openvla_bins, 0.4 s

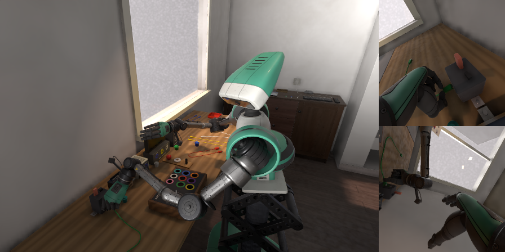R -224 51 1028, -97 20 -11, 12 7 -99, 96, tips 15 -12 123, 21 106 124, 4 106 125, -13 107 122, -28 104 102. L -351 364 926, -21 84 50, 43 -38 82, 0, tips 16 -35 107, 18 -57 109, 6 -43 64, -10 -41 57, -22 -41 52. Base. Camera 746, 0 -91 -41

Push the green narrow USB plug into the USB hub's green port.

128 128 128 128 128 128 255 128 128 128 128 128 128 128 128 128 128 128 128 128 128 128 123 125 132 128 128 128 0 128 128 128 128 128 128 128 127 128 128 128 128 128 128 128 128 128 128
